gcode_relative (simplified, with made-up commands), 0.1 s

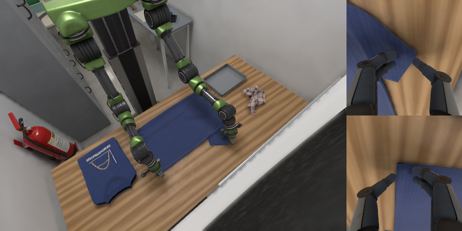R 671 -266 43, 0 0 -100, -98 -18 0, 34, tips 0 -26 145, 12 25 147, -12 25 147. L 777 211 43, 0 0 -100, 98 -21 0, 34, tips 0 26 145, 12 -25 147, -12 -25 147. Base. Camera 960 -251 1049, -46 25 -85, 59 81 -8

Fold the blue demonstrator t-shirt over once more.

T1 G91 G1 X-2.0 Y1.2 Z-4.3 A0.0 B0.0 C0.0 S33.3
T2 G91 G1 X-0.1 Y0.4 Z-5.1
